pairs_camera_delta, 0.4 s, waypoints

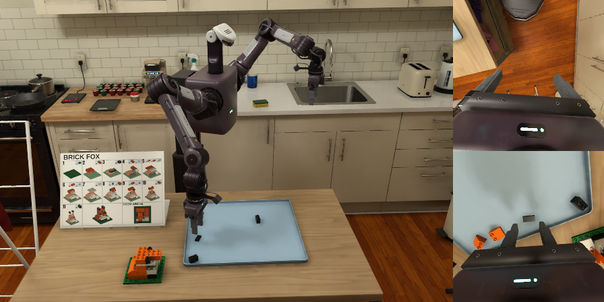R -110 286 1527, 1 89 45, -31 43 -85, 44. L 412 -250 1927, 1 89 45, 30 -43 85, 110. Base. Camera 993, -2 -90 -44

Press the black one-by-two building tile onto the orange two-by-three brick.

R: position x=+0 y=+7 z=+4 rotation rx=+0.0 ry=+0.0 rz=-0.1 | L: position x=+0 y=+0 z=+0 | base forward=+0 left=+0 turn_left=+0.0
